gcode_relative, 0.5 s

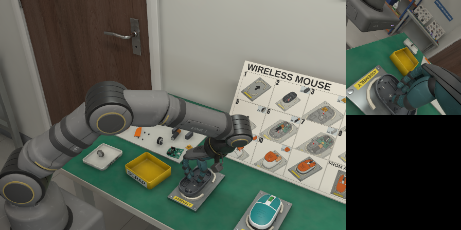R 393 -236 51, -1 0 -100, 0 100 0, 17, tips 13 25 105, 18 54 106, 4 54 106. Base. Camera -257 -627 756, 68 48 -55, 56 -83 -2

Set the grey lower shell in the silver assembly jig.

G91 G1 X0.6 Y0.4 Z3.3 A2.3 B0.2 C-1.1 S72.7
M100 (thumb) 0.0 -20.0 -0.8
M100 (index) 0.0 18.4 -1.7
M100 (middle) -0.1 19.6 -0.9
